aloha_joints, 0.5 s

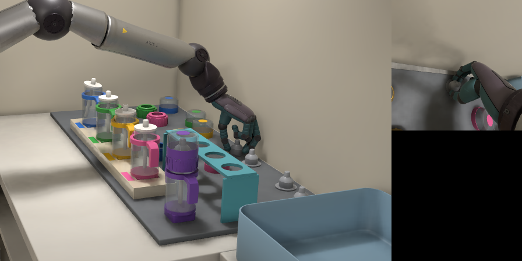R joints 5 68 13 41 -41 43 48, 825 -41 830, 0 0 -100, 88 -47 0, 27, tips 15 26 125, 24 68 125, 6 67 125, -10 40 66, -21 39 60. Torso joints 599. Base. Camera 102 -1340 1315, 41 87 -29, 91 -41 4
[0.081, 1.186, 0.230, 0.708, -0.712, 0.758, 0.839, 0.28, 0.015, 0.026, 0.125, 0.024, 0.068, 0.125, 0.006, 0.067, 0.125, -0.010, 0.040, 0.066, -0.021, 0.039, 0.060, 0.599, 0.000, 0.000, 0.000]

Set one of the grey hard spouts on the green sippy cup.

[0.107, 1.024, 0.259, 0.876, -0.694, 0.741, 0.784, 0.10, 0.015, 0.036, 0.123, 0.023, 0.064, 0.124, 0.006, 0.063, 0.124, -0.010, 0.040, 0.064, -0.021, 0.039, 0.058, 0.599, 0.000, 0.000, 0.000]
